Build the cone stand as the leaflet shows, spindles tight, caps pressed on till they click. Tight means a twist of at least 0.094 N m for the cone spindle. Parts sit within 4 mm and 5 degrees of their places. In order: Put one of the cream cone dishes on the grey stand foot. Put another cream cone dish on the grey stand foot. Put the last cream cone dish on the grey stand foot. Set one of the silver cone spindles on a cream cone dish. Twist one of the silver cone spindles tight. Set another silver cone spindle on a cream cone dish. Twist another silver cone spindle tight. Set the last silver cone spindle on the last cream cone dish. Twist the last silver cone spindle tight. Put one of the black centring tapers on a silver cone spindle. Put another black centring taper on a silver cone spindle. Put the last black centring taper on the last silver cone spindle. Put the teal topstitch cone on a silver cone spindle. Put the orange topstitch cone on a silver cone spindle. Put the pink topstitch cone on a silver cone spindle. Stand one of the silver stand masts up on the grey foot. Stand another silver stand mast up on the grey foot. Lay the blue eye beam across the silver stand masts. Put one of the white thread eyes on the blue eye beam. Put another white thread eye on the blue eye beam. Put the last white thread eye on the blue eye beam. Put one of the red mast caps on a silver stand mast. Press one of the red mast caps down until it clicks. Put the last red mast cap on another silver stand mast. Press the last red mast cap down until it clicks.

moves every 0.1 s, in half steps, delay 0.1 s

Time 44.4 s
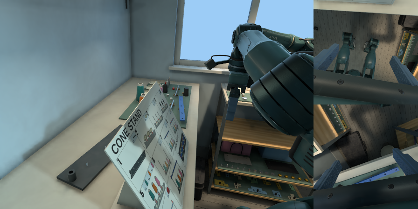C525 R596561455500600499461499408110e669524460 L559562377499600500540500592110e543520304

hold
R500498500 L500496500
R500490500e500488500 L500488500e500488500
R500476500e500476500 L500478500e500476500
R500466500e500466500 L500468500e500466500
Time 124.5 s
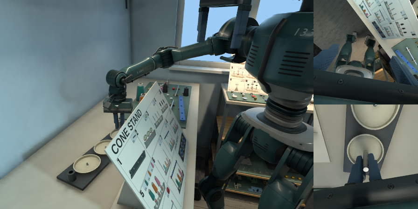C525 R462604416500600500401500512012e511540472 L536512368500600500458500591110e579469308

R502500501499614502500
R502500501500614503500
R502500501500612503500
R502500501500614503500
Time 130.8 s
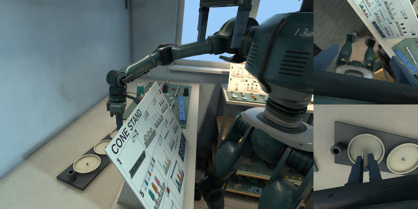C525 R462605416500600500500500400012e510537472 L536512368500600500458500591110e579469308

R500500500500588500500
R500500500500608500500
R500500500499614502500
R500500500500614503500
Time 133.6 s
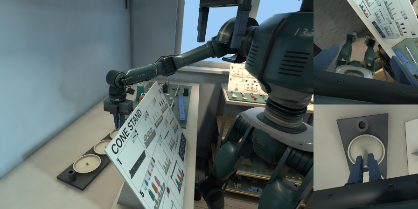C525 R462605416500600500595500470012e514550470 L536512368500600500458500591110e579469308

R501500498500500500509
hold
hold
R499502502500492500500
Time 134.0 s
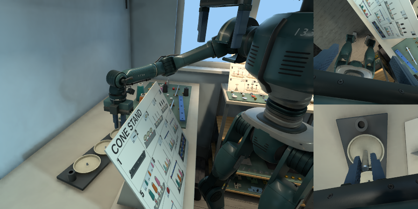C525 R462605416500600500595500470021e514550470 L536512368500600500458500591110e579469308

R500500500500452500500
R500498500500412500500
R500500500500392500500
R499500502501388498500
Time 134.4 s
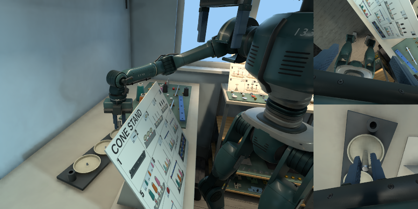C525 R462605416500600500599500513021e514549470 L536512368500600500458500591110e579469308

R500500500501386498500
R500500500500386500500
R500500500498386499500
R500500500501386498500
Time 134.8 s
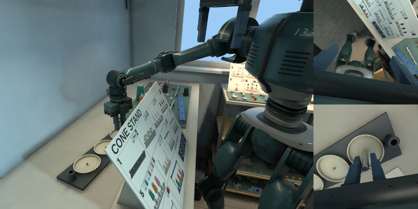C525 R462605416500600500557500582021e513546471 L536512368500600500458500591110e579469308

R500500500501386498500
R500498500500386500500
R499500502500388500500
R500500500501386498500
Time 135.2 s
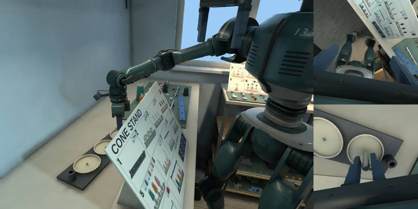C525 R462605416500600500488500599021e512544472 L536512368500600500458500591110e579469308

R500500500500388497500
R500500500500388497500
R500498500500388500500
R500500500500388500500
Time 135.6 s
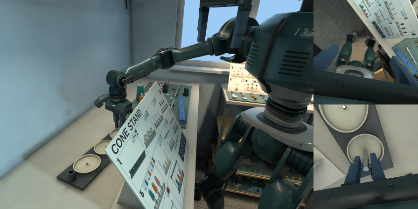C525 R462605416500600500412500548021e511542472 L536512368500600500458500591110e579469308

R500500500501386498500
R500500500501388498500
R498500499498386499500
R500500500500388497500
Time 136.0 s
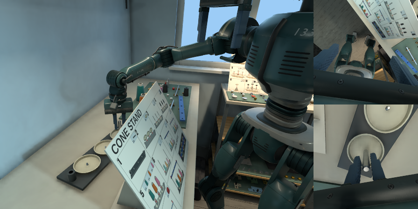C525 R462605416500600500405500468021e510540472 L536512368500600500458500591110e579469308

R500500500501388498500
R500500500500386500500
R500500500500386500500
R500500500501394498500
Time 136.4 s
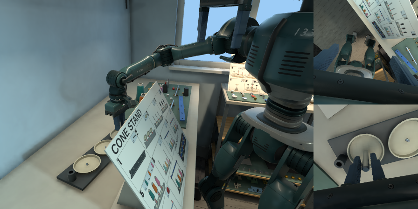C525 R462605416500600500461499408021e510538472 L536512368500600500458500591110e579469308

R500500500501434498500
R500500500500476500500
R500500500500496500500
R500500500500500500479
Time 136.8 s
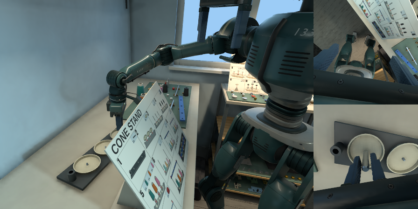C525 R462605416500600500500500400021e510537472 L536512368500600500458500591110e579469308

hold
hold
hold
R500500500500508500500
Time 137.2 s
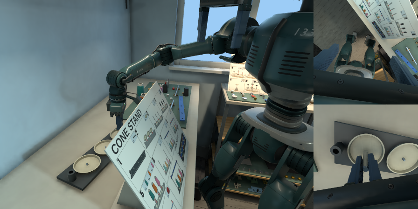C525 R462605416500600500500500400012e510537472 L536512368500600500458500591110e579469308

R500500500500546500500
R500500500500588500500
R500500500500608500500
R500500500500612500500
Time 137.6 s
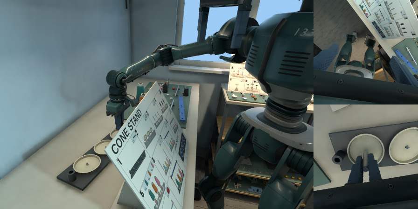C525 R462605416500600500458500409012e510538472 L536512368500600500458500591110e579469308

R500500500500614500500
R500500500500614503500
R500500500500612503500
R502500501499614502500
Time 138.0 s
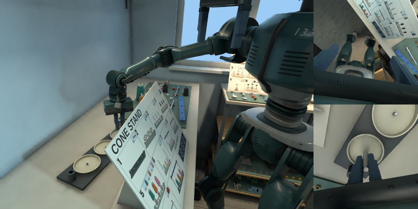C525 R462605416500600500408500461012e510539472 L536512368500600500458500591110e579469308

R502500501499614502500
R502500501499614502500
R502500501500612503500
R502498501500612503500
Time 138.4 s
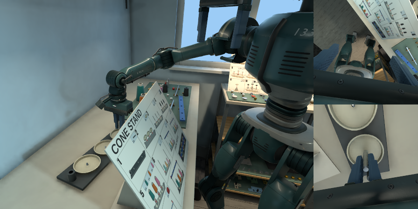C525 R462605416500600500414500551012e511541472 L536512368500600500458500591110e579469308

R502498501500612503500
R502498501500612503500
R502498501500614503500
R502498501500614503500
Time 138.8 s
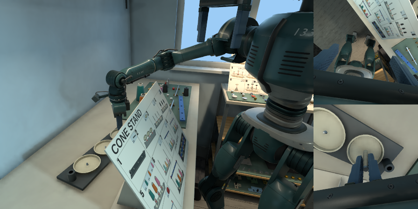C525 R462605416500600499480501598012e512543472 L536512368500600500458500591110e579469308

R503498500502612501500
R503498500502612501500
R503498500502612501500
R503498500502612501500
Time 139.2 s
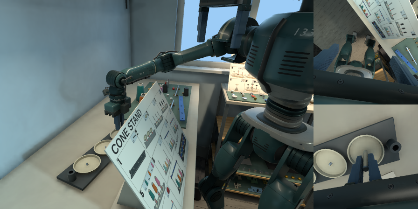C525 R462605416500600499559500580012e513546471 L536512368500600500458500591110e579469308

R503498500502614501500
R503498500502612501500
R503498500502612501500
R503498500500606500500
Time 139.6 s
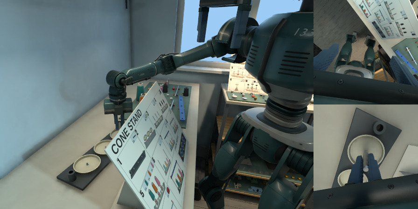C525 R462605416500600500600500510012e513548471 L536512368500600500458500591110e579469308

R503498500500568500500
hold
hold
hold
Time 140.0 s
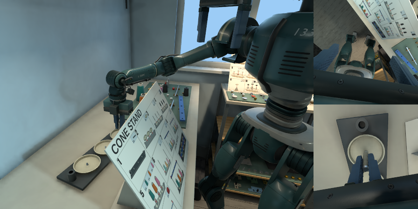C525 R462605416500600500595500470012e514550470 L536512368500600500458500591110e579469308

R501498498500498500510
R501500498500498500509
hold
hold
R500500500500476500500
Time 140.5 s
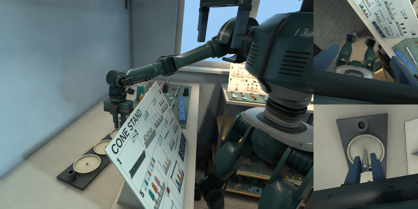C525 R462605416500600500595500470021e514550470 L536512368500600500458500591110e579469308

R500500500500436500500
R499500502500406500500
R499500502500394500500
R500498500500394500500
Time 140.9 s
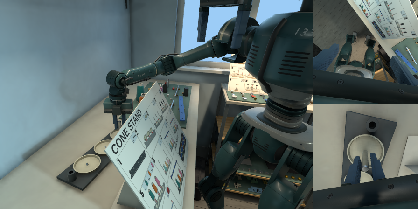C525 R462605416500600500599500510021e514549470 L536512368500600500458500591110e579469308

R500500500500394500500
R500500500501394498500
R500500500501394498500
R500500500500394500500
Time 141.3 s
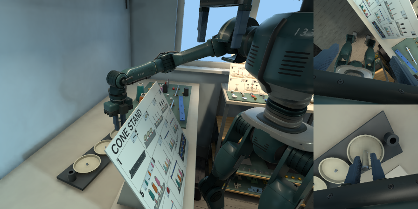C525 R462605416500600500564500577021e513546471 L536512368500600500458500591110e579469308

R500500500498394499500
R500498500500392497500
R500500500501394498500
R500500500500394500500
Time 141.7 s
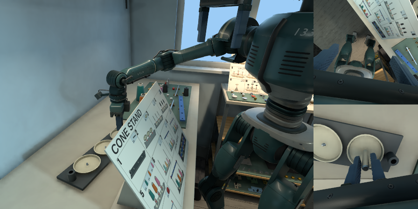C525 R462605416500600500490500600021e512544472 L536512368500600500458500591110e579469308

R500500500500394500500
R500500500500394500500
R498500499501394498500
R500500500501394498500
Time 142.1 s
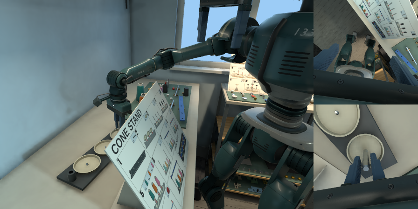C525 R462605416500600500423500564021e511542472 L536512368500600500458500591110e579469308

R500500500498394499500
R500500500498394499500
R500498500501394498500
R500500500501394498500
